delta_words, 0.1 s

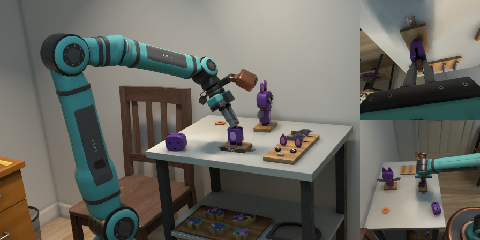R 145 540 1717, 42 87 -27, 54 0 84, 18. Camera 642, -3 28 96, 99 10 0

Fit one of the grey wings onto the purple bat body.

R left 2 up 6 away 1 open 8
